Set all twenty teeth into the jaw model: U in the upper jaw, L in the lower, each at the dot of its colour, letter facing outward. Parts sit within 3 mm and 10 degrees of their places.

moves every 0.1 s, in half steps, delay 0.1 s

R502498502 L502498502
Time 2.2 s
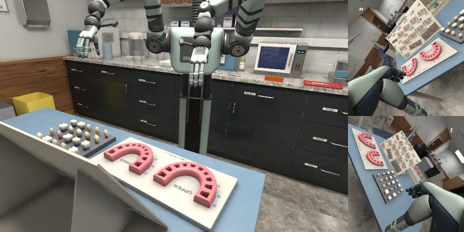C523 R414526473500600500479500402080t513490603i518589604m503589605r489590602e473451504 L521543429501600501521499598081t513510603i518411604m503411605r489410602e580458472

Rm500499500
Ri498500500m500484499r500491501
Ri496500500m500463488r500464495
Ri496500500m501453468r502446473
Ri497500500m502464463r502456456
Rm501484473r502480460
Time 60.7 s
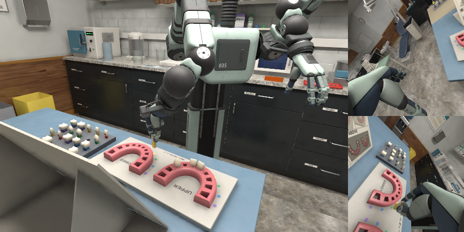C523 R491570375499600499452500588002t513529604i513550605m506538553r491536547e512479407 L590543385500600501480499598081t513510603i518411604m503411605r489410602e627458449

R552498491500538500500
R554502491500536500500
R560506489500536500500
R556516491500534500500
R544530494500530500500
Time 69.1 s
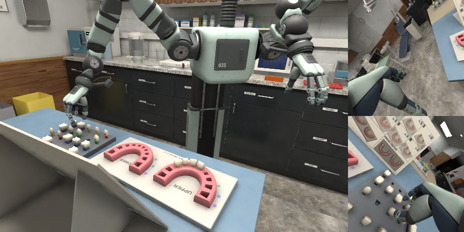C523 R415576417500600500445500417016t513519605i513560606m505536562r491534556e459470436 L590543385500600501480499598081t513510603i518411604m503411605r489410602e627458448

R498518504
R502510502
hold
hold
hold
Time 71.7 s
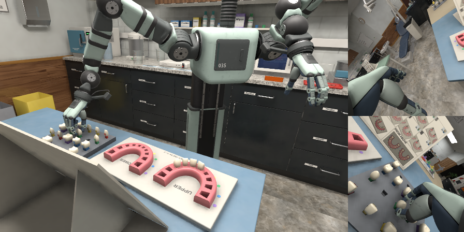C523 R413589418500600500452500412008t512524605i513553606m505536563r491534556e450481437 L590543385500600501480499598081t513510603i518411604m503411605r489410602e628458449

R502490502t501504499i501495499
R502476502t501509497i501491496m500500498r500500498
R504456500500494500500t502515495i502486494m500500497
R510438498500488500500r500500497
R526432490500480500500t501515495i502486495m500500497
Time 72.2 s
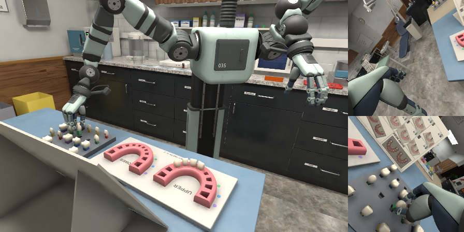C523 R414583417500600500454500411006t513525604i513551605m505537561r491534554e453478436 L590543385500600501480499598081t513510603i518411604m503411605r489410602e628458449

R550436475500470500500r500500498
R566452467500464500500m500500497r500500498
R572472463500464500500
R572488463500464500500m500500497r500500498
R572496463500462500500
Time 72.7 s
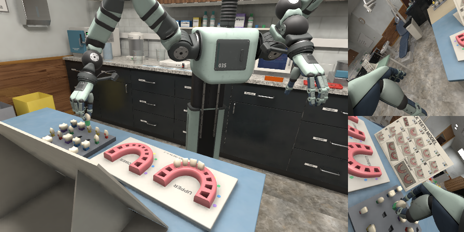C523 R430570408500600500484500401006t513525604i513551605m505537557r491534551e465468433 L590543385500600501480499598081t513510603i518411604m503411605r489410602e627458449

R572498463500460498500m500500498r500501498
R572496463500462498500m500500498r500501498
R574496463500462500500
R574498463500462500500
R572498463500462500500m500501498r500501499
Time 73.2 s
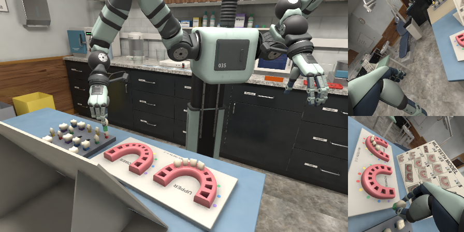C523 R447570399500600500517500401006t513525604i513551605m505537554r491535548e470467429 L590543385500600501480499598081t513510603i518411604m503411605r489410602e627458449

R572498463500464500500
R572498463498464500500
R572498463498462500500
R572496463500462500500
R572496463500462500500
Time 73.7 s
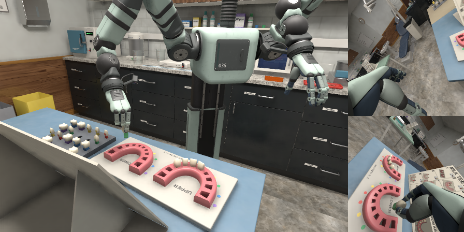C523 R468570387499600500553500415006t513525604i513551605m505538552r491536547e481467422 L590543385500600501480499598081t513510603i518411604m503411605r489410602e627458449

R574498463500462498500
R572498465500462498500
R572498465500462500500
R572498463500464500500
R572496463498464500500
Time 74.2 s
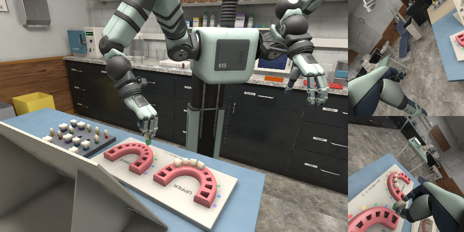C523 R485570378500600500577501436006t513525604i513551605m505538552r491536547e488468417 L590543385500600501480499598081t513510603i518411604m503411605r489410602e627458449

R572496463498462500500
R572498463500462500500
R572498463500464500500
R572498463498464500500
R574496463498462498500
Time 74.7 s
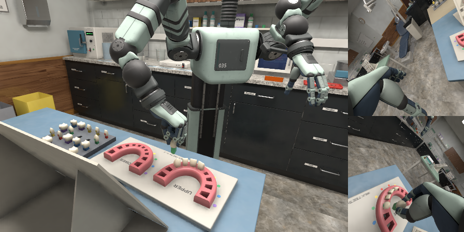C523 R504570367499600500594501466006t513525604i513551605m505538552r491536547e496473411 L590543385500600501480499598081t513510603i518411604m503411605r489410602e627458449

R578500461500462498500
R582506459500466500500
R572516465500472500500
R550530475498480500500
R528536488498488500500
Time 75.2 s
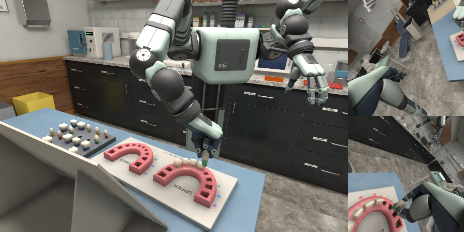C523 R523572356500600500600500496006t513525604i513551605m505538552r491536547e502483405 L590543385500600501480499598081t513510603i518411604m503411605r489410602e627458449

R510530498
R502520504
R500514504
hold
R500502502
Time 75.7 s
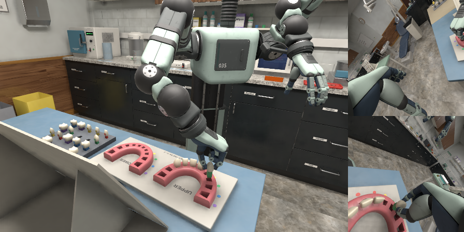C523 R525579355499600500600501500006t513525604i513551605m505538552r491536547e503490401 L590543385500600501480499598081t513510603i518411604m503411605r489410602e627458449

hold
hold
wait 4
R502500504500500496500
R502504504500500492500
R500508504
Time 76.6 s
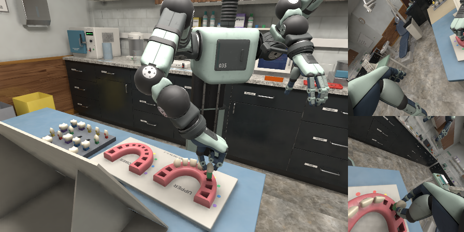C523 R525580355501600499600499499006t513525604i513551605m505538552r491536547e503490401 L590543385500600501480499598081t513510603i518411604m503411605r489410602e627458449

R500512504
R502516502
R502520502t502514495r500500499
R500520504
R500516504
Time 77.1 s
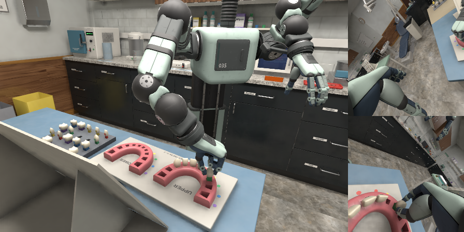C523 R526584355503600500600497499006t513525604i513551605m505538552r491536547e501494400 L590543385500600501480499598081t513510603i518411604m503411605r489410602e627458449

R502508502
R502504502
hold
hold
hold
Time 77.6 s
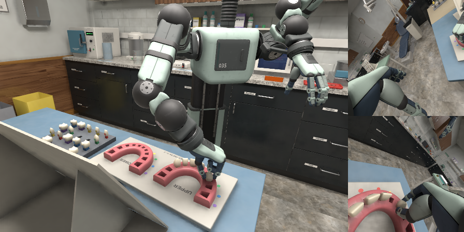C523 R526587355503600500600497499006t513525604i513551605m505538552r491536547e501496400 L590543385500600501480499598081t513510603i518411604m503411605r489410602e627458449

Rt501507498i501493498
Rt500500501i500499500
Rt500499500i500501500
hold
Rt500500499i500501499
Rt500499500i500501500
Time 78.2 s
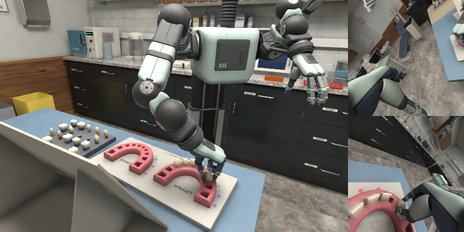C523 R525586355503600499600497499009t513523604i513553605m505538552r491536547e501496400 L590543385500600501480499598081t513510603i518411604m503411605r489410602e627458449

Rt500495500i500505500m500500501
Ri500506500m500500502r500499504
Rt500497500m500500504r500498506
Rm500500505r500498507
R500492504m500500505
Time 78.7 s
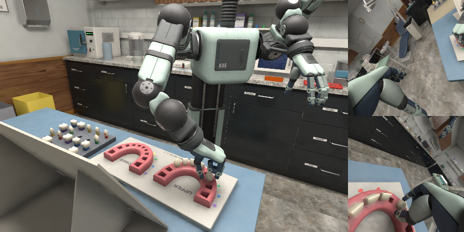C523 R526586355503600499600497499017t513519604i513559605m505538555r491534551e501496400 L590543385500600501480499598081t513510603i518411604m503411605r489410602e627458449

R500482504r500500503
R498466506500502500500
R492450510500508500500m500500502
R472448522500516500500
R446458541502526500500
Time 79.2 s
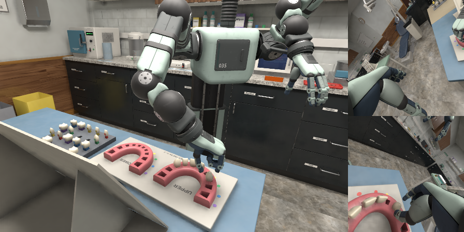C523 R524580355503600499600497497017t513519604i513560605m505538559r491534555e501490401 L590543385500600501480499598081t513510603i518411604m503411605r489410602e627458449

R431474551502532500500m500500501
R429488551500536500500m500500501
R431496549500538502500
R435498549502538502500m500500501
R435498549502538500500
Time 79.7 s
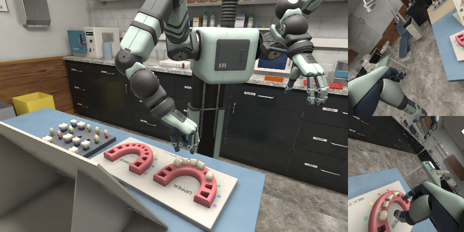C523 R507574367503600499594497467017t513519604i513560605m505537561r491534555e496476409 L590543385500600501480499598081t513510603i518411604m503411605r489410602e627458449

R435498549500538500500
R435498549500538502500m500499501
R435498549502538502500
R434498547502538500500
R434498547500538500500e468492516
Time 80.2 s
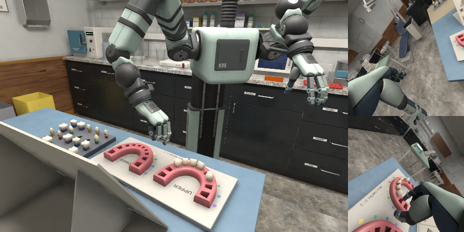C523 R489574380502600499577497436016t513519604i513560605m505537562r491534555e488470415 L590543385500600501480499598081t513510603i518411604m503411605r489410602e627458449

R434498547500538502500
R435498549502538502500
R435500549502538500500
R433500549500540500500
R433498549500540502500
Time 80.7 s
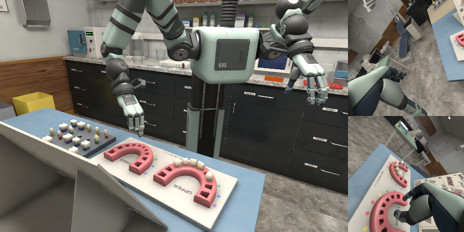C523 R470574394502600499547498412016t513519604i513560605m505536562r491534555e476468422 L590543385500600501480499598081t513510603i518411604m503411605r489410602e627457449

R435498549502538502500
R434498547502538500500
R434498547500538500500
R434498547500538502500
R435498549500538502500
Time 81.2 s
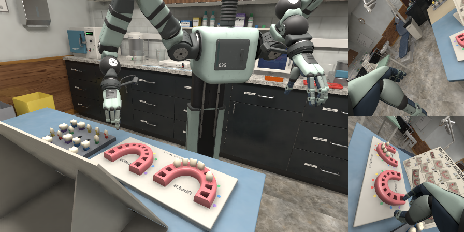C523 R451574406501600499512499401016t513519604i513560605m505536562r491534555e467468429 L590543385500600501480499598081t513510603i518411604m503411605r489410602e627458448

R435498549500538502500
R434498547500538500500
R433498549502538500500
R431500551502538500500
R431504551500536502500
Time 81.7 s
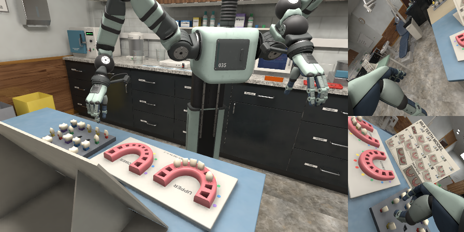C523 R435574417501600499480499402016t513519604i513560605m505536562r491534555e462469434 L590543385500600501480499598081t513510603i518411604m503411605r489410602e627458448

R435510549500534502500
R448516539500528502500
R468522524500520500500
R486522512500512500500
R496516506
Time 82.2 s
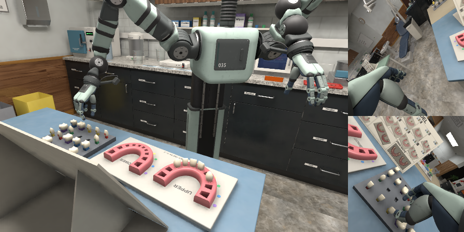C523 R420578428501600499454500411016t513519604i513560605m505536562r491534555e455474438 L590543385500600501480499598081t513510603i518411604m503411605r489410602e627458448

R500510504
hold
hold
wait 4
R502498502
hold
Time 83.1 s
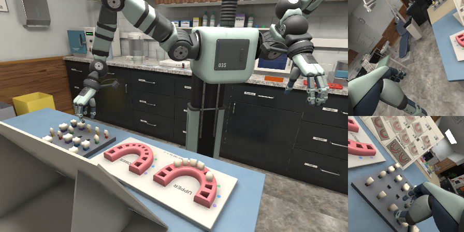C523 R419581428501600499452500412016t513519604i513560605m505536562r491534555e453476438 L590543385500600501480499598081t513510603i518411604m503411605r489410602e628458448

hold
R502512502
R502524502502500500500
R502530502
R502530502
R502524502
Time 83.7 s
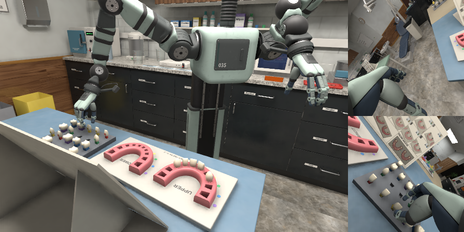C523 R419586428501600500452501412016t513519604i513560605m505536562r491534555e451479438 L590543385500600501480499598081t513510603i518411604m503411605r489410602e627458448

R502514502
R502506502
hold
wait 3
Rt500503500i500497500
Rt500504500i500496500
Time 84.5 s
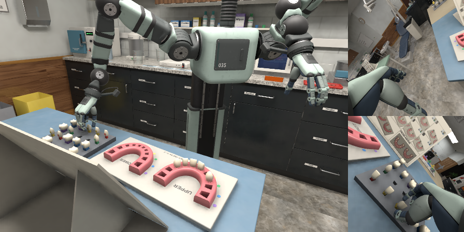C523 R419589428501600500452501412016t513519604i513560605m505536562r491534555e449482438 L590543385500600501480499598081t513510603i518411604m503411605r489410602e628458448

Ri500496500
Rt500503500i500496500
Rt500503500i500496500
Rt500503500i500496500
Rt500503500i500496500
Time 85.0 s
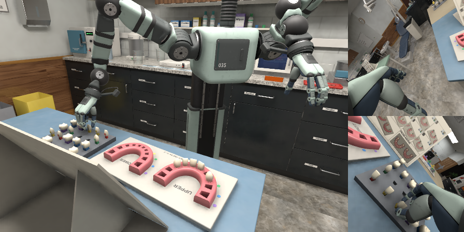C523 R419589428501600500452501412008t513524604i513554605m505536562r491534555e449482438 L590543385500600501480499598081t513510603i518411604m503411605r489410602e628458448

Rt499503500i500495500
Rt499503500i500495500
Rt499500500i500499500
Rt501505499i501495498m500500499
Rt502510497i502490496m500500498r500500498
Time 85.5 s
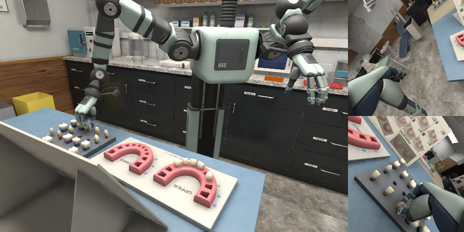C523 R419589428501600500452501412004t512526604i513550606m505536562r491534555e449482438 L590543385500600501480499598081t513510603i518411604m503411605r489410602e628458448

Rt502514496i502487495m500500497
Rt502514495r500500498
R502490502i502487495m500500497r500500498
R502474502r500500498
R506454500500494500500m500500497r500500498
